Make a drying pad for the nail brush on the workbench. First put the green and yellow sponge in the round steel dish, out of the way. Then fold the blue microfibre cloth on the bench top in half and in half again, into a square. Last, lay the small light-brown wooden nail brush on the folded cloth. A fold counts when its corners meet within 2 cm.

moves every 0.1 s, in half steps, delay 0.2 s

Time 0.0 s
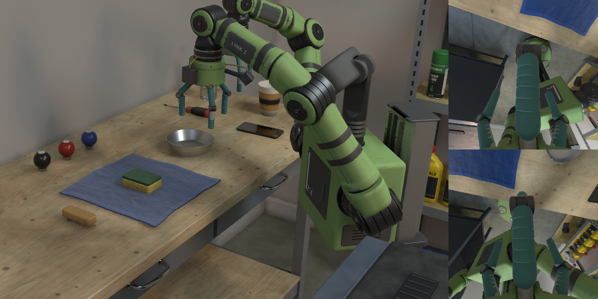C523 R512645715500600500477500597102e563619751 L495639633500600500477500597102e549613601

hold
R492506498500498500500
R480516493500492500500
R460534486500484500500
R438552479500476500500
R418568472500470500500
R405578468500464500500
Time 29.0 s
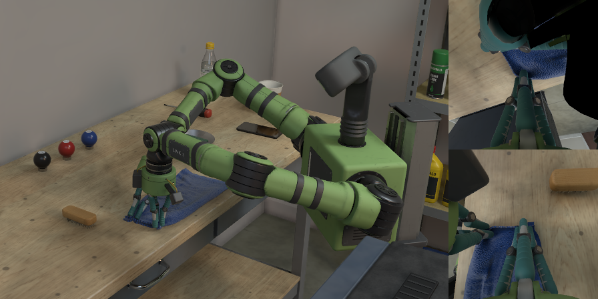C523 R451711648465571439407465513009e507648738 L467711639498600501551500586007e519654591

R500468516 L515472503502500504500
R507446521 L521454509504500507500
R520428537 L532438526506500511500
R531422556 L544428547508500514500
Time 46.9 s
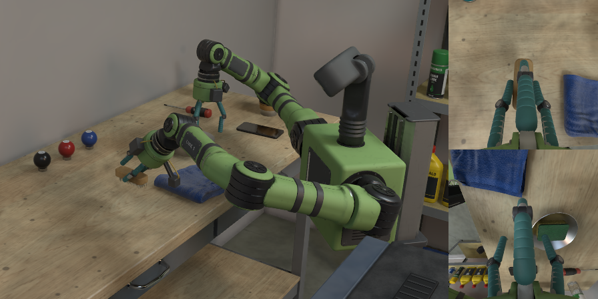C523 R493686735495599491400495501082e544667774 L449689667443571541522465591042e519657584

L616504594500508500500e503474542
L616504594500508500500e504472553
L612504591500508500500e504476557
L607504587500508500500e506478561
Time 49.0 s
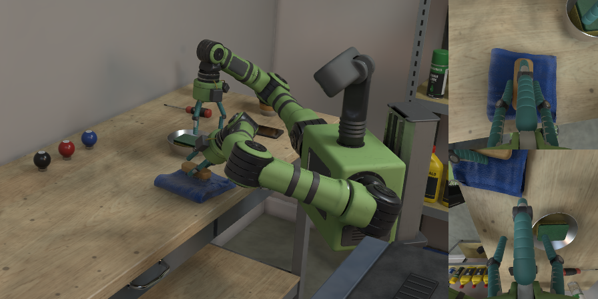C523 R493686735495599491400495501082e544667774 L488700698447571546530465589042e519653602

hold
hold
L500500500500500500526
hold
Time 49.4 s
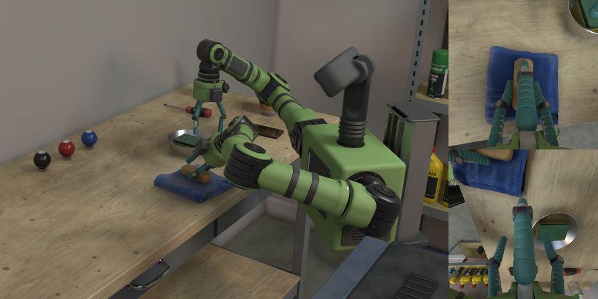C523 R493686735495599491400495501082e544667774 L488702698447571546530465589042e519654602

L500500500
hold
L502498499
L503484496
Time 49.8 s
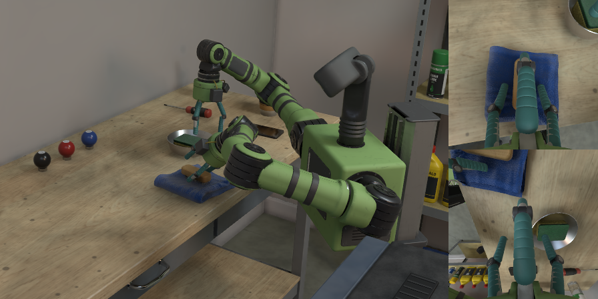C523 R493686735495599491400495501082e544667774 L488702698447571546530465589068e519654602

L508464493
L511436487e513460486
L513416482
L504404466
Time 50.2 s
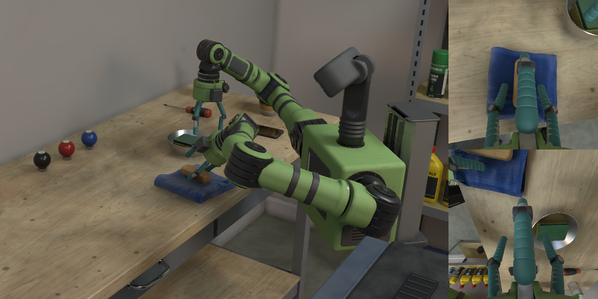C523 R493686735495599491400495501082e544667774 L488699698447571546530465589068e519653602

L492404452
L474412432
L461426421
L459444426
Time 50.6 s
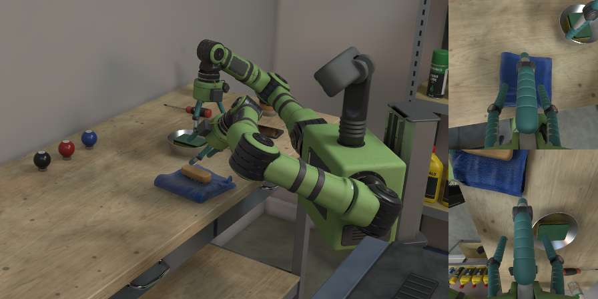C523 R493686735495599491400495501082e544667774 L489687694447571546530465589068e521646597

L465460441
L478476464
hold
hold
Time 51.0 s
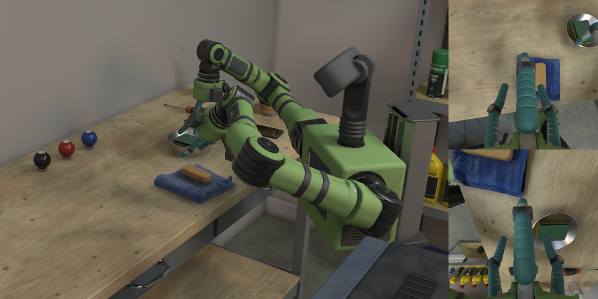C523 R493686735495599491400495501082e544667774 L483676682447571547530465588068e523644587

hold
hold
L500500500
hold
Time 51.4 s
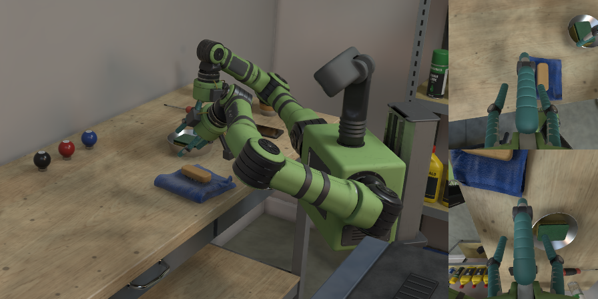C523 R493686735495599491400495501082e544667774 L482675680447571546530465589068e523644586

hold
hold
hold
hold
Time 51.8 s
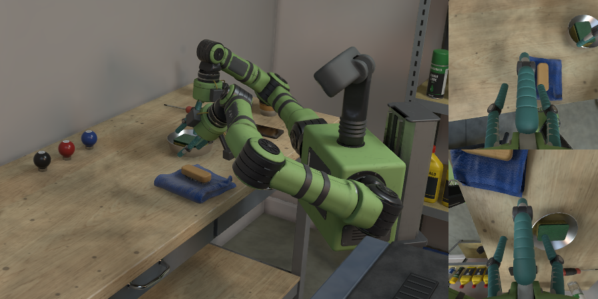C523 R493686735495599491400495501082e544667774 L482675680447571546530465589068e523644586

hold
hold
hold
hold
